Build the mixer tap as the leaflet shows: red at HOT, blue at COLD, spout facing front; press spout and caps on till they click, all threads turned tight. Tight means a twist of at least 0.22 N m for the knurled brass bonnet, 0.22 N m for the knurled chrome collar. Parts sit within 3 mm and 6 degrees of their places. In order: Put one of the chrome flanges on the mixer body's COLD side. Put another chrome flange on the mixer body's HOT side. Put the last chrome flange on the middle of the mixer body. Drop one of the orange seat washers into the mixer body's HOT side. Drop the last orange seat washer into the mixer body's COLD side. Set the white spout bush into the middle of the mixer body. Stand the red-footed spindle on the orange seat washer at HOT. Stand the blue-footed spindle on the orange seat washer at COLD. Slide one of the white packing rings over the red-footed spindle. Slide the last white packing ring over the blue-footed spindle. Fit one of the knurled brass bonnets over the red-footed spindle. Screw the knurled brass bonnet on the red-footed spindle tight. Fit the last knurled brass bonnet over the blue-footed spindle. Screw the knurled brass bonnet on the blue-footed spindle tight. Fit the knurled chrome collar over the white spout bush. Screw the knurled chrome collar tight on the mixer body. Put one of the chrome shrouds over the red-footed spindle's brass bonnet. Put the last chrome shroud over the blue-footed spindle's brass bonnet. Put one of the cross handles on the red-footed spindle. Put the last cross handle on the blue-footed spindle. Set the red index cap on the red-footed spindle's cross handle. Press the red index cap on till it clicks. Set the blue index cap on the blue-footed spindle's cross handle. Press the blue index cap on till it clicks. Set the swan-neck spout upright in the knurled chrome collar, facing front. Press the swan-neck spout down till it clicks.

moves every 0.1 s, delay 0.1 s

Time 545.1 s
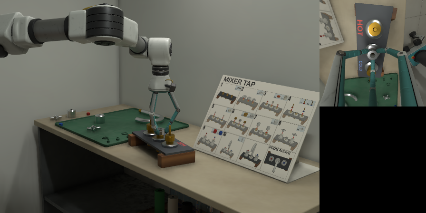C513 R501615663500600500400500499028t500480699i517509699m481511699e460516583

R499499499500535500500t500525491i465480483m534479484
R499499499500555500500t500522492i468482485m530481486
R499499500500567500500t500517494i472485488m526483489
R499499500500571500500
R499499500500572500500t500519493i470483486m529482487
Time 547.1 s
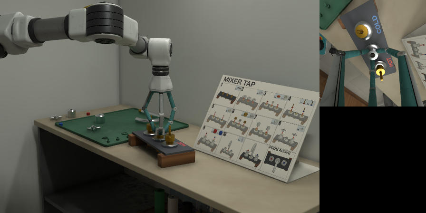C513 R501615663500600500584500446027t500480698i517509699m482510698e460515584

R499499498500572500500
R498499498500560500500
R498498498500538500500
Ri459480479m539479481
hold
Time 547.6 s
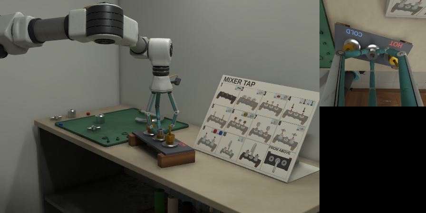C513 R501615663500600501517501401027t500480698i516509698m481509698e460515584

hold
hold
R498499498500498500500t500522493i469485486m531484487
R498499498500493500500t500507498i489495497m511494497
R498499499500473500500t500499500i501500500m499500500
R498499499500451500500t500499500i501501500m499501500
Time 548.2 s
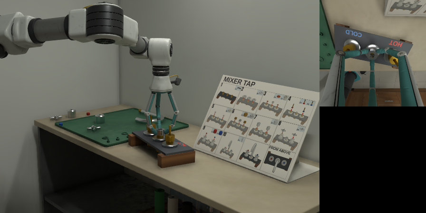C513 R501615663500600501519501402029t500479698i516510699m480509699e460515584

R497499500500434500500t500499500i502501500m499502500
R498498500500428500500t500499500i502501500m499502500
R498498500500426500500t500497500i505502500m497503500
R498498500500426500500t500494500i506503500m497503500
R498499500500425500500
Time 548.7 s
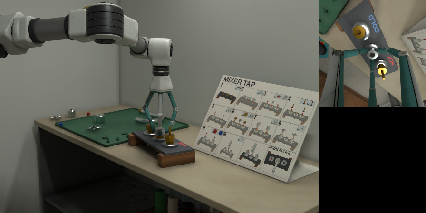C513 R501615663500600500590500456038t500474698i521512699m477512699e460515584

R498499500500425500500t500498501m499502501e501506500
R499499500500425500500
R499498500500426500500
R499498499500426500500
R499498499500426500500
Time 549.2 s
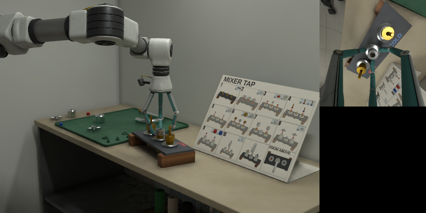C513 R501615663500600500581500558045t500471699i525514699m475514700e461516584

R498498499500425500500
R499499499500425500500
R498499500500425500500
R499499500500425500500
R498498500500426500500
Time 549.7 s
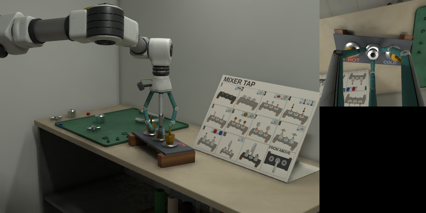C513 R501615663500600500498500600045t500471699i525514699m475514700e461516584

R499498499500426500500
R498498499500426500500e500504499
R499498499500425500500
R498499500500425500500
R499499500500425500500
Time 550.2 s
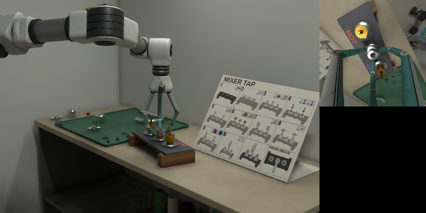C513 R501615663500600500407500536045t500471699i525514699m475514700e461516584

R498499500501426500500
R499498499501426500500
R499498499501426500500
R499498499500429500500
R499498500500449500500
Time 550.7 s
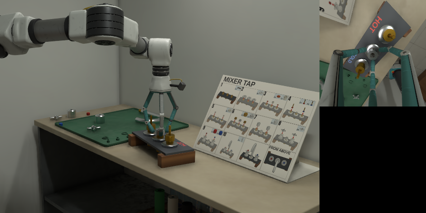C513 R501615663500600500423500436045t500471699i525514699m475514700e460516584

R498498500500472500500
hold
R498499499
hold
hold
hold
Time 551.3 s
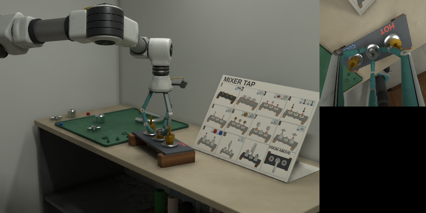C513 R501615663500600500450500414045t500471699i525514699m475514700e461516584

Rt500503500i498499501m503498500
Rt500505500i494496501m505497500
Rt500505500i496498500
Rt500505500i495497500m505497500
Rt500505500i496498500
Rt500507498i490494497m511494496
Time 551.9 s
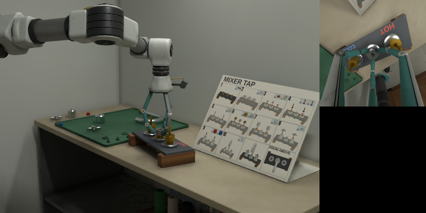C513 R501615663500600500449500414032t500478700i519511700m480511700e461516584

Rt500516494i479488491m522487491
Rt500518493i476486489m525485489
Rt500516495i478488491m523487491
Rt500518494i475487490m526485489
Rt500520493i473486489m528484488
hold
R499497499500504499500
R499497499500524499500
R499498499500547499500i472486488
